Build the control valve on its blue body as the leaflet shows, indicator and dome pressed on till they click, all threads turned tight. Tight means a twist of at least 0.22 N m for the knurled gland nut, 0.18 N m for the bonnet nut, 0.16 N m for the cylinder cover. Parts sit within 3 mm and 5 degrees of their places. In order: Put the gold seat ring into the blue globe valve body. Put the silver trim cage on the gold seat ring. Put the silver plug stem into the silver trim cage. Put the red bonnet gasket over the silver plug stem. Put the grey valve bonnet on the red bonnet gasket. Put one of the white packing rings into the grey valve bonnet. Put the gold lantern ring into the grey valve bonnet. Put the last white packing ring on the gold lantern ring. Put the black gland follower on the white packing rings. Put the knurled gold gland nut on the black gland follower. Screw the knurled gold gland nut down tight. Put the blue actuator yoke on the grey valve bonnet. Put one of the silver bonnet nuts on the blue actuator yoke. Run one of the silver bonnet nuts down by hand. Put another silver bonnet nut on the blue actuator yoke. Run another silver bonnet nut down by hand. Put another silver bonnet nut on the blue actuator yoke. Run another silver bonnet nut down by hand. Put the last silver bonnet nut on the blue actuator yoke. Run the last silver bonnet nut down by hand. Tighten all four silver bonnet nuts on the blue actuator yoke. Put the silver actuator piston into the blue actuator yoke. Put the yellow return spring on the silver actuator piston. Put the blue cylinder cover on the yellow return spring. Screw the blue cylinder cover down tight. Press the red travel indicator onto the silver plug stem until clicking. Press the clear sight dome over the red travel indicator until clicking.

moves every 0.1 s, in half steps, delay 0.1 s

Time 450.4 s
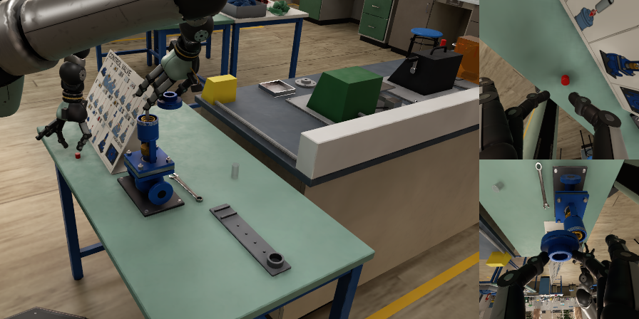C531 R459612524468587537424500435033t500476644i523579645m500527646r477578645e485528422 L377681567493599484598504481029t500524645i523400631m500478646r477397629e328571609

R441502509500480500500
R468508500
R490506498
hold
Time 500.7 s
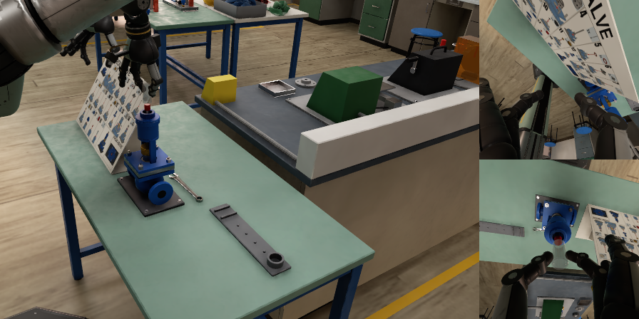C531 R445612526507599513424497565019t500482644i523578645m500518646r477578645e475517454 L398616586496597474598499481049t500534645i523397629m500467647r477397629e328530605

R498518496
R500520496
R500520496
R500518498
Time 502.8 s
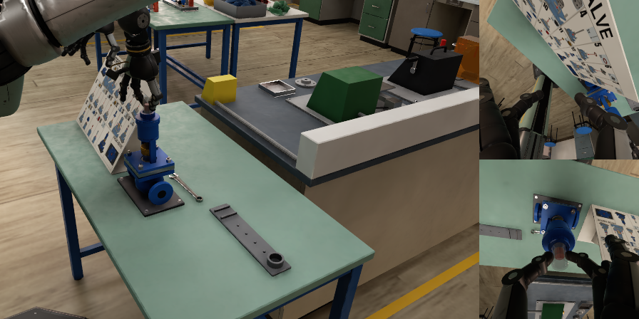C531 R445622526508599514424497565016t500483644i523578645m500517646r477578645e477524457 L398616586496597474598499481049t500534645i523397629m500467647r477397629e328530605

R498516496
hold
R500508496e496498506
R500502498e496494504
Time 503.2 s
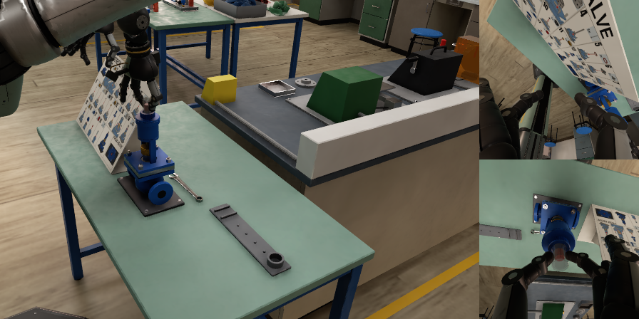C531 R445622525508599515425496565016t500483644i523578645m500517645r477578645e477524457 L398616586496597475598499481049t500534645i523397629m500467647r477397629e329530605

R500500498e500500502
hold
hold
R500498496
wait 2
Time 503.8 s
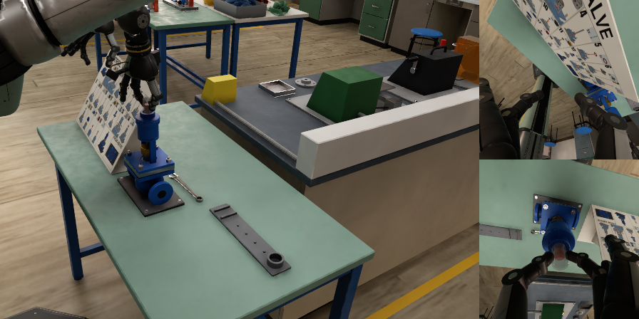C531 R445622525508599514424497565016t500483644i523578645m500517646r477578645e477523457 L398616586496597474598499481049t500534645i523397629m500467647r477397629e329530605

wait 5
Rt500517493m500473488
Rt500505498m500491497
Rt500499500m500500501
Rm500500499
Rt500499500m500500499
Rt500499500m500500499
Rt500497500m500502500
Rt500496500m500502500
Rm500502500
Ri500503499r500503499
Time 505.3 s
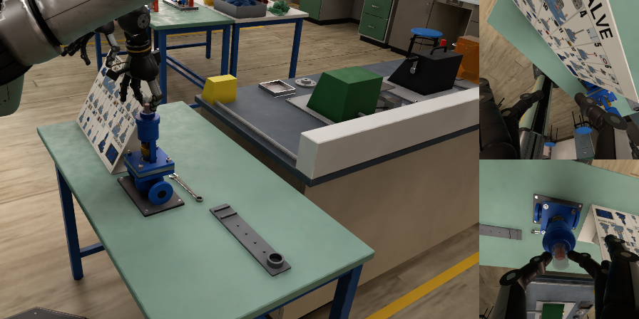C531 R446622525508599514424497565024t500479644i523578645m500521646r477578645e477523457 L398616586496597474598499481049t500534645i523397629m500467647r477397629e329530605

Rt500498500i500513492r500513493
Ri500517489r500514492
Rt500498501i500517489r500514492
Ri500512492m500501501r500513491
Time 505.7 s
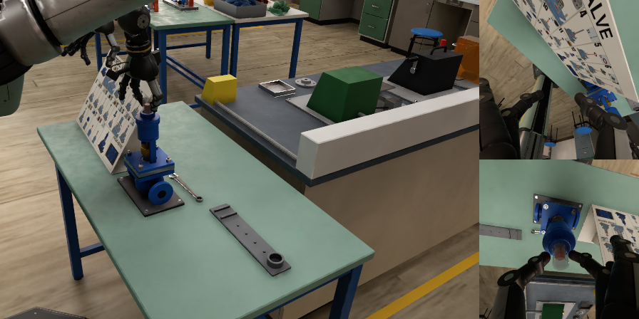C531 R446622525508599514424497565028t500477644i523588640m500522646r477587640e477523457 L398616586496597474598499481049t500534645i523397629m500467647r477397629e328530605

Ri500508494r500510492
R498492498i500505496
R498470498r500504496
R500446492r500504496
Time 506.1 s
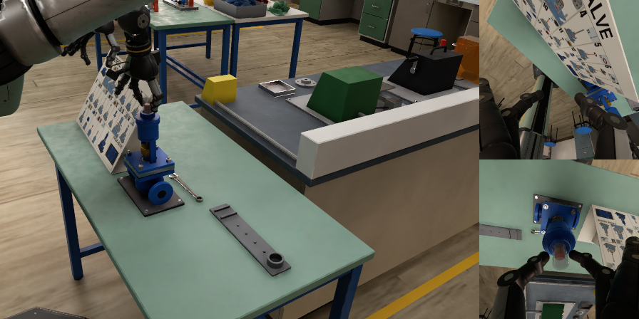C531 R445622525508599514424497565031t500475645i523600631m500524647r477598633e477523457 L398616586496597474598499481049t500534645i523397629m500467647r477397629e328530605

R505436474r500504496
R510442454
R519460431
R524480415e514490415
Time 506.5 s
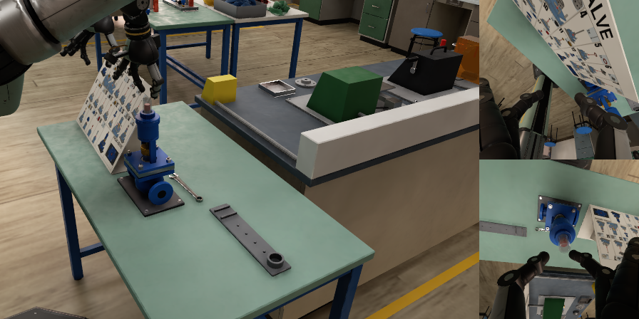C531 R447609521508599514424497565031t500475645i523603629m500524647r477597634e477516448 L398616587496597474598499481049t500534645i523397629m500467647r477397629e328530605

R528498409
R528512409r500504497
R528520413
R528522421
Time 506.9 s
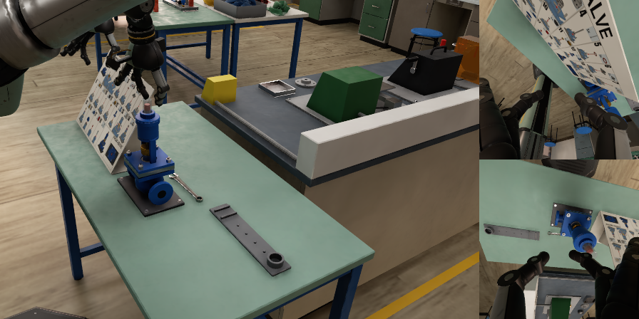C531 R453608502508599515424496565031t500475645i523603629m500524647r477597634e481517428 L398616586496597474598499481049t500534645i523397629m500467647r477397629e328530605

R523518435r500504496
R518512449r500504497e499514446
R512508465
R507504480
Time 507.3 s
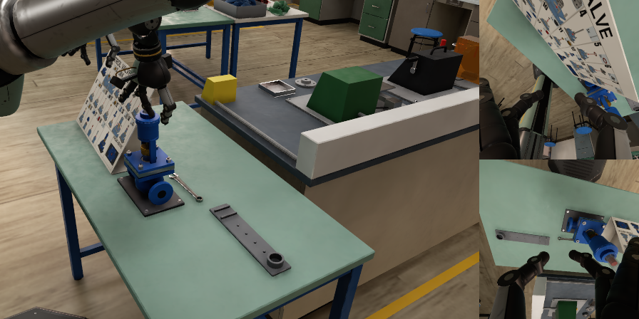C531 R459612488508599514424496565031t500475645i523603629m500524647r477600632e482522412 L398616586496597474598499481049t500534645i523397629m500467647r477397629e328530605

hold
hold
R498498498
hold
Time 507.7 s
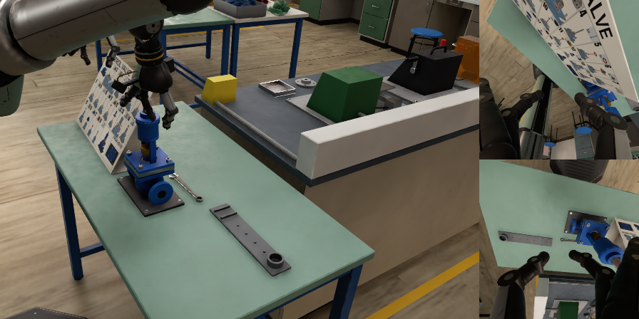C531 R460613485508599514424497565031t500475645i523603629m500524647r477603629e482523409 L398616586496597474598499481049t500534645i523397629m500467647r477397629e329530605

hold
R498498498
hold
hold
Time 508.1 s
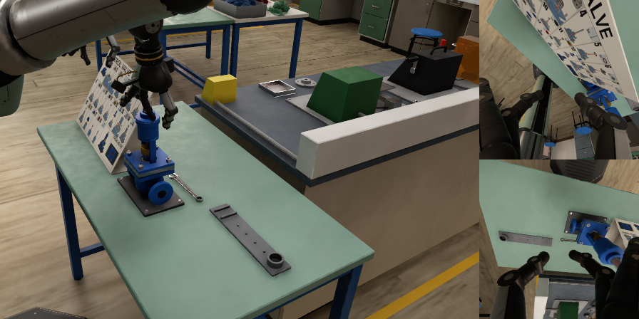C531 R460613485508599514424497565031t500475645i523603629m500524647r477603629e482523409 L398616586496597475598499481049t500534645i523397629m500467647r477397629e329530605

hold
R498498498
hold
hold
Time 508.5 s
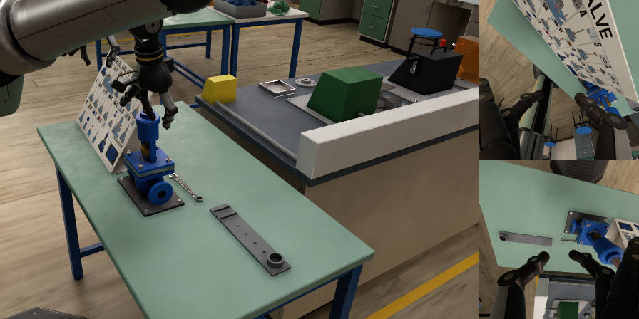C531 R460613485508599514424497565031t500475645i523603629m500524647r477603629e482523409 L398616586496597474598499481049t500534645i523397629m500467647r477397629e329530605

done
